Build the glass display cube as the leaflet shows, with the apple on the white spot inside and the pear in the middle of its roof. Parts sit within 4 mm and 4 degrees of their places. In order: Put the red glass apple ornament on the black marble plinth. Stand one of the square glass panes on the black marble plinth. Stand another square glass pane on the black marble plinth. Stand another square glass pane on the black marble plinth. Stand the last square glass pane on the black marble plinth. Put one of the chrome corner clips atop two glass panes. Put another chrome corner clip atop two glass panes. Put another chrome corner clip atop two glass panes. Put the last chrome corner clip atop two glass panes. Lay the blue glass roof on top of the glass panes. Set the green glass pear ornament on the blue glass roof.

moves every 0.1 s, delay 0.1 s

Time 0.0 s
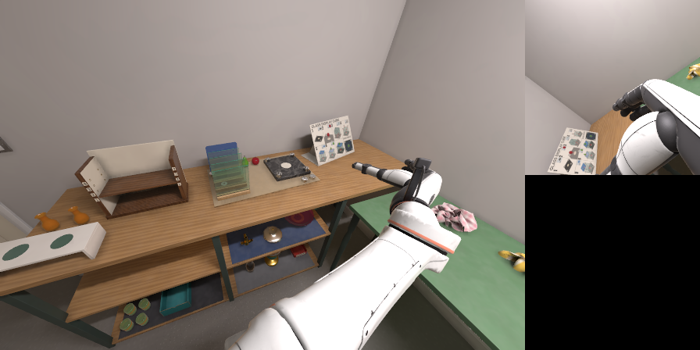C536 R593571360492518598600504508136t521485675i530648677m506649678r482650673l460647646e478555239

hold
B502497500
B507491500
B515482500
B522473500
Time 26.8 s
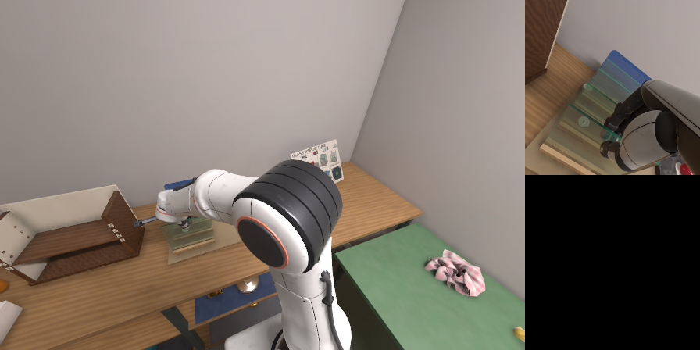C536 R420652371498600506463494593000t522554676i534575678m509575678r486557591l470556582e509537284

R509475502500503500500r500500496
R524473508500507500500r500501496l500501497
R539478514500512500500r500501496l500501497
R548485517500514500500
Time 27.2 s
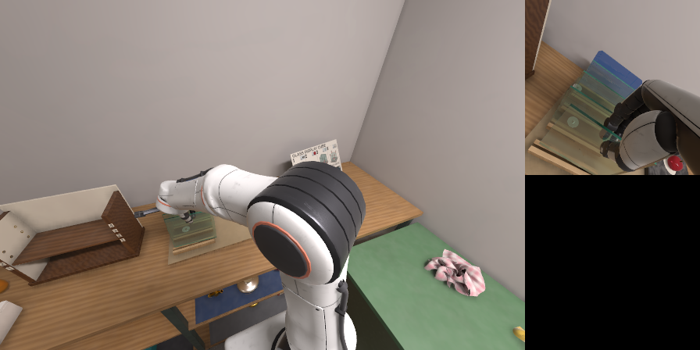C536 R427644374498600506471494595000t522554676i534574678m509575678r486557586l470557578e513536281

R550490518500515500500r500501496l500501497
R553492519500516500500
R553493519500516499500r499501497l500501497
R553493519501516499500
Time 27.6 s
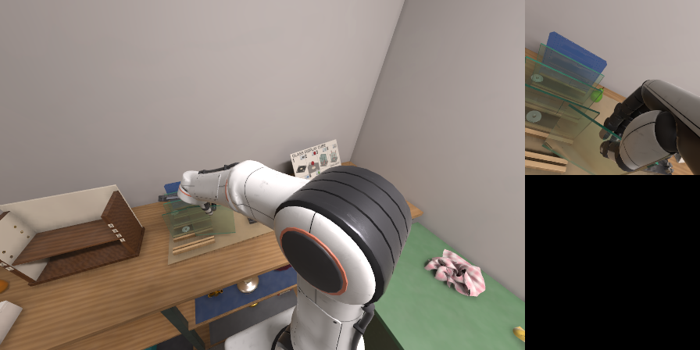C536 R448640382499600506493494600000t522554676i534574678m509574678r486558582l469559574e520534277

R551492519501516499500r499502498
R552492519500516499500
R552493519500516499500
R552493518501516499500
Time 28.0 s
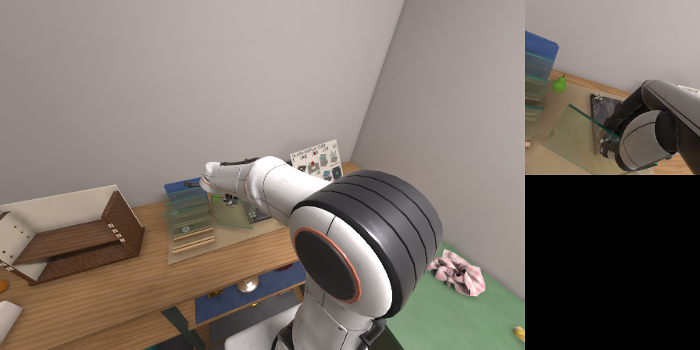C536 R470638390500600506516494598000t522554676i534574678m509574678r485560580l469559573e524534275

R553492519501517498500
R551492519500516498500
R551492519500516499500
R552492519501516499500
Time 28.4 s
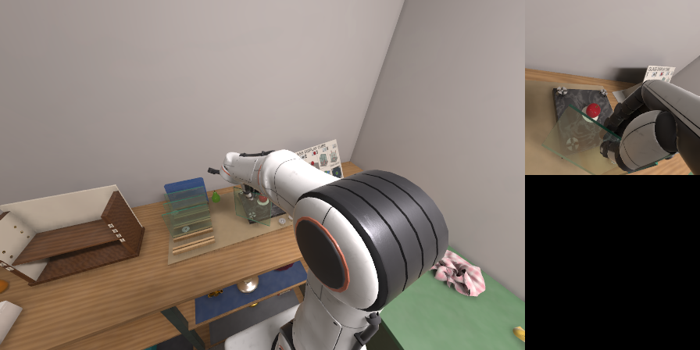C536 R490636398502600506537494593000t522554676i534574678m509574678r485560580l469559573e525534276

R552492519501516498500
R552493519501516498500
R552493520501516499500
R550493522500517499500
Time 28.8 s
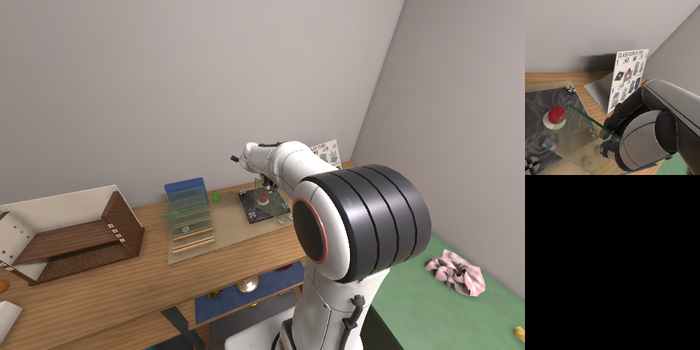C536 R514633407503600505560494580000t522554676i534574678m509574678r485560580l469559573e524534280

R544494528500518499500
R526498538501517499500
R510501549501517498500
R499503553501516498500
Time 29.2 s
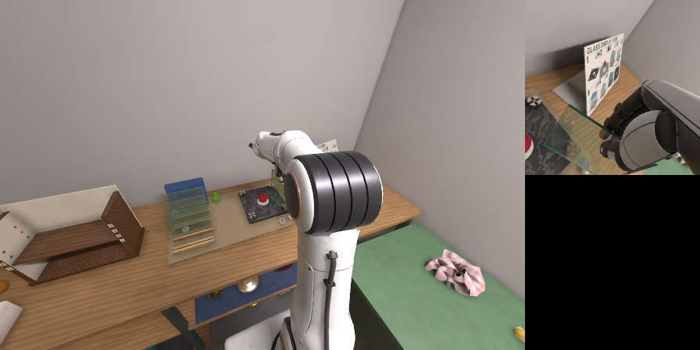C536 R529632421504600504578495562000t522554676i534574678m509574678r485560580l469559573e523537294

R495504553501515499500
R495505549501514499500
R495505544501513499500
R496507533501509500500
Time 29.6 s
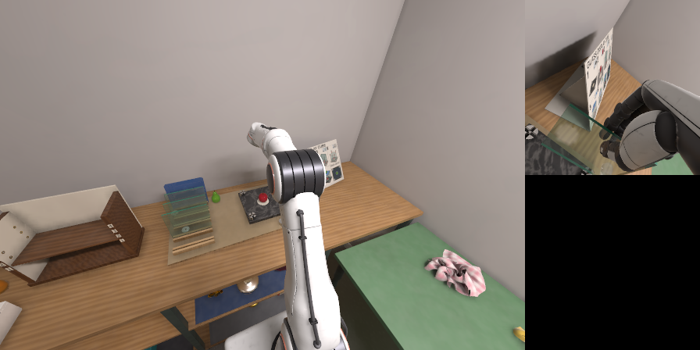C536 R528634443506600502590494543000t522554676i534574678m509574678r485560580l469559573e518550320

R498509519501505500500
R500506508
R500501503502501500500
R500498501
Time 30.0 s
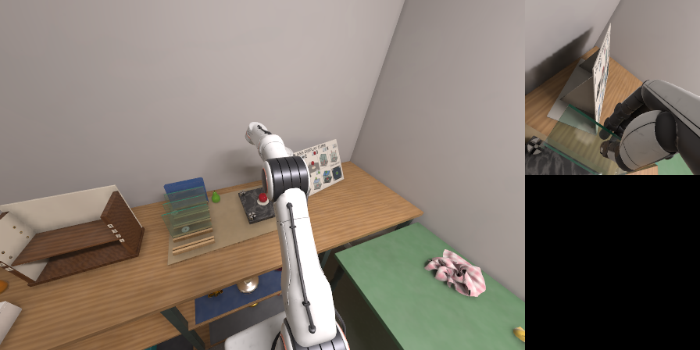C536 R527638451506600501593494536000t522554676i534574678m509574678r485560580l469559573e515562332

hold
hold
hold
hold
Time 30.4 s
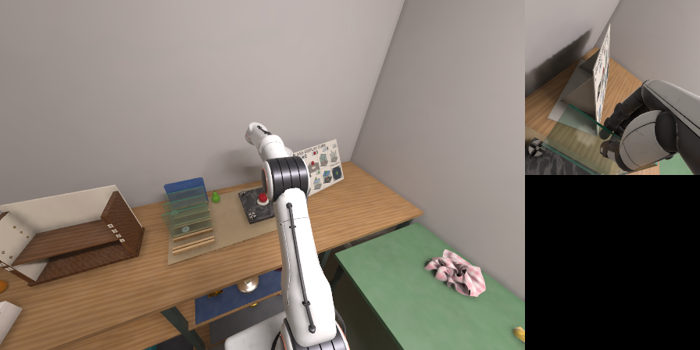C536 R527638452506600503593493535000t522554676i534574678m509574678r485560580l469559573e515562333

hold
R500498498
R499498498
hold
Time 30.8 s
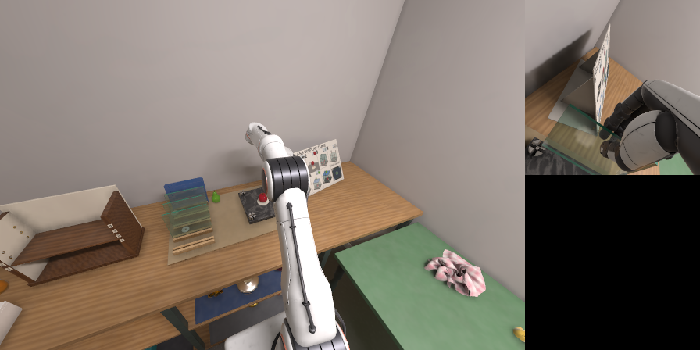C536 R527639451506600503593493535000t522554676i534574678m509574678r485560580l469559573e515562332

hold
hold
R499498498499500500500
R497499498498499499500
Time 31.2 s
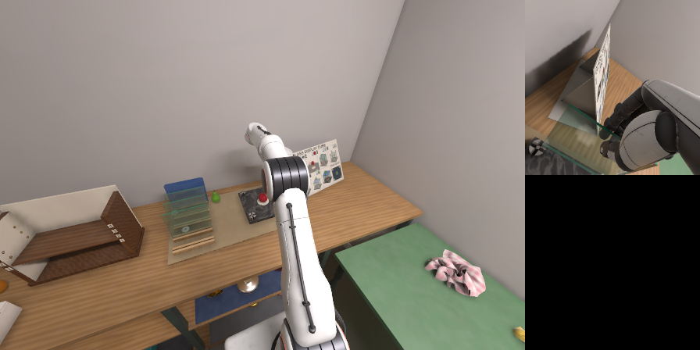C536 R527638451506600503593493535000t522554676i534574678m509574678r485560580l469559573e515562332

R495500499497498499500
R496501500497499499500
R499501500498500499500
R500502501
